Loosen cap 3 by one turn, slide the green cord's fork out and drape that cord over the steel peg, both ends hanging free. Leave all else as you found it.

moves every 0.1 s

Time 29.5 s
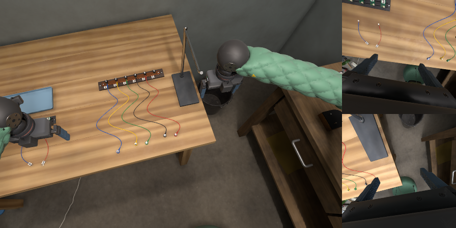C567 R544672345500600500598500517110e662633301 L400665297500600500598500517110e370629176

R501499499 L501498499500500500496
L503499502500503500500
L506500508500508500486
L512502518500518500500
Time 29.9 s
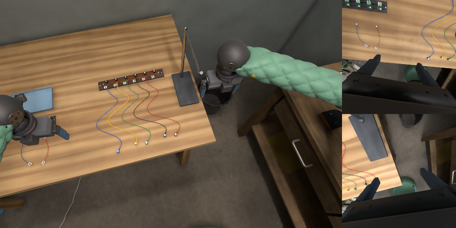C567 R544672345500600500598500517110e662633301 L401665300500600500600500510096e370629177

L519504530500528500488
R502499500 L524506539500536501500e514488545
L527507543501541501487e517488550
L528507546501544500500e519492552
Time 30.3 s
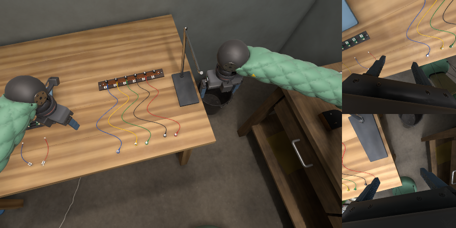C567 R544672346500600500598500518110e662633301 L411669316500600500591500458071e375624192

R501498498 L527507546501544500488e521495554
L527508546500544500500e523498553
L528507546500544500488e525500553
R501498499 L528508545501543500500e527502553
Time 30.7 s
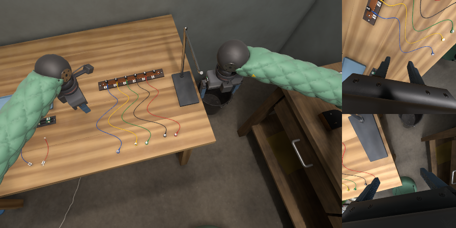C567 R544672345501600500598499517110e662633301 L422673336500600499548499412047e383622212

L528508546501544500487e529504553
L527507545501543500500e530507551
L528507546501544500496e534508553
L528508547501545501500e537510553
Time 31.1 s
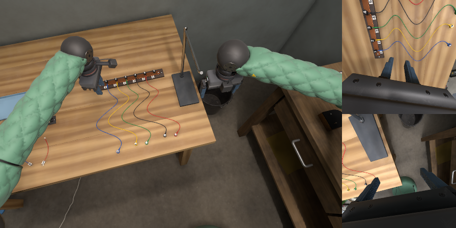C567 R544672345500600500598500517110e662633301 L433677355500600499487499401030e394623231

L528509546501544501500e539513552
L528512545501544500500e541514551
L527516544501545500500
L523520540501543500500
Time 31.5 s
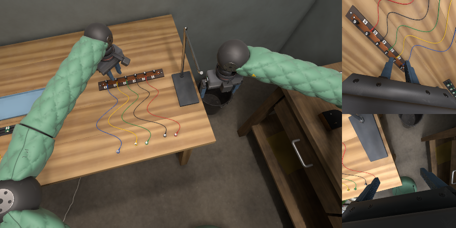C567 R544672346500600500598500517110e662633301 L444683374500600499430500428030e409627249

L519525532501539501500e536524538
L513525521501531501500e528520529
L507518510501521500500
L502510502501511500500
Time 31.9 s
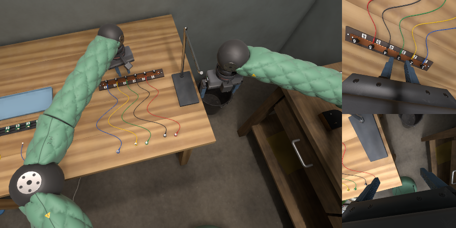C567 R544672346500600500598500517110e662632301 L449693382500600499408500461030e417633258

L500503499501504500500
hold
hold
L501498500
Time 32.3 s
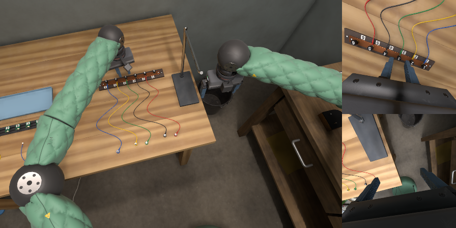C567 R545672345500600500598500517110e662632301 L449693382500600500407500462030e417634258

hold
L500499499
L500502499
L500507500
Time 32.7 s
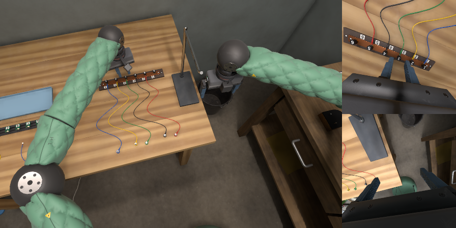C567 R544672345500600500598500518110e662632301 L448694383500600500408500462030e417635258

L500513500
L500517500
L500515499
L501510499
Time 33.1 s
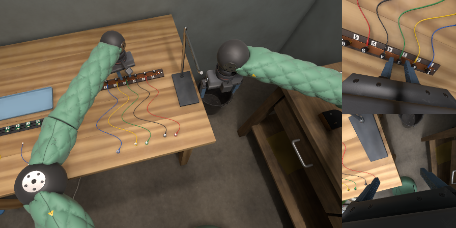C567 R544672346500600500598500518110e662632301 L448701383500600500408500462030e417638259

hold
hold
L500498499500500500470
hold
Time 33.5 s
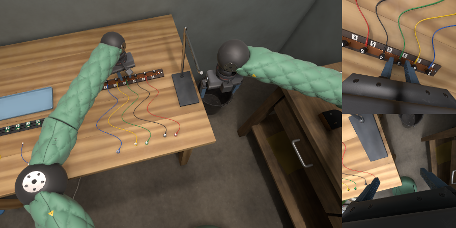C567 R544672345500600500598500518110e662632301 L448702383500600500408500462028e417639259

hold
hold
hold
L501498499500486501500e511501508
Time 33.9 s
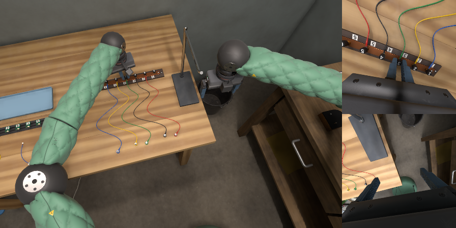C567 R544672345500600500598500517110e662632301 L448702383500600500408500461013e417639259

L501498499500464500500
L501498499500449500500e510502507
L500498499500445500500
L500498499500443500500e510502508
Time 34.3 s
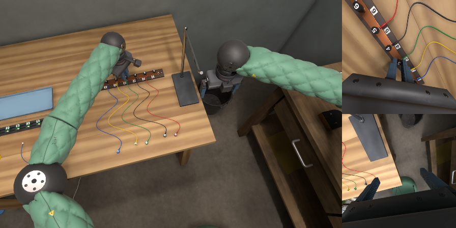C567 R544672345500600500598500518110e662633301 L448702383500600500456500410013e418637259

L501498499500444500500
L501498499500444500500e511500509
L501498499500444500500
L501498500500443500500e512500509
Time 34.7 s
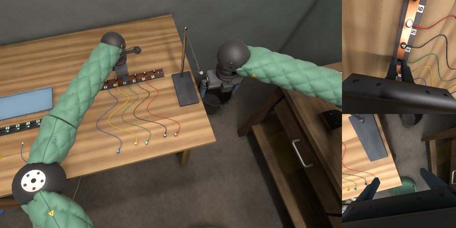C567 R544672345500600500598500518110e662632301 L448702383500600500534500406013e418635259

L501498500500443500500
L501498500500442500500e511501508
L501498500500444500500
L501498500500445500500e512499509
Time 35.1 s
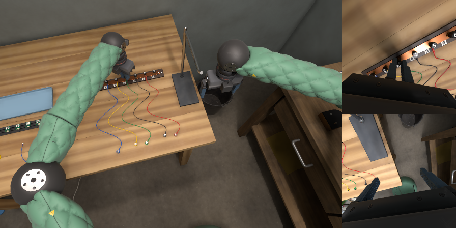C567 R544672345500600500598500518110e662633301 L448702383500600500592500460013e419633259

R501499499 L500498500500445500500
L500498500501443501500e511500509
L500498500501443501510
L500498500501457500500e510502509
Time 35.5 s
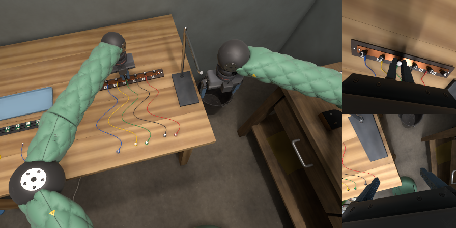C567 R545672345500600500598500517110e662633301 L448702383500600500593500538017e420630259

L500498500500480500500
L501498500
hold
L501498498501514500500
